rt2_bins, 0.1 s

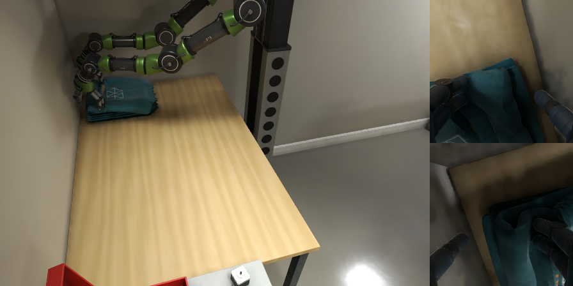R 794 -206 912, 1 0 -100, -99 11 -1, 79, tips 0 -50 146, 12 47 147, -12 46 147. L 783 23 911, 0 0 -100, 92 -39 0, 80, tips 0 50 145, 12 -47 146, -12 -47 146. Base. Camera 498 1365 1716, -19 -75 -64, -97 23 1

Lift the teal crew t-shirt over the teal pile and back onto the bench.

0 128 128 128 128 128 128 94 128 128 128 128 128 128 128 128 128 128 128 128 128 128 128 84 128 127 128 128 128 128 128 128 128 128 128 128
